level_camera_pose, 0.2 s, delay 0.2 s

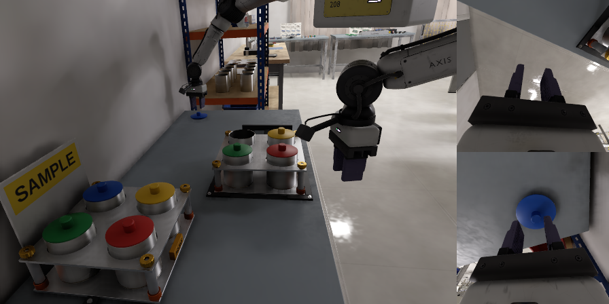R -178 403 1449, 0 100 0, -92 0 40, 39. L 224 293 517, 0 100 0, -5 0 100, 32. Base. Camera 471, -2 42 91, 100 5 0
R456601612500600500408500540039 L556573379500600500495500600032 B500500500

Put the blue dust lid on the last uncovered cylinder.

R455601614500600500408500540039
